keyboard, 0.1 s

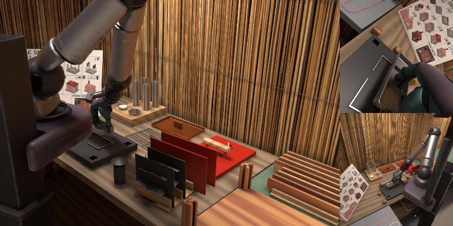R -229 561 1203, 8 99 8, -72 0 70, 45, tips 16 16 125, 24 76 126, 6 76 125, -10 42 56, -22 42 51. Base. Camera 654, 1 39 92, 100 -2 0

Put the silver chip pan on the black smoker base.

> a1 f3 s2 x15
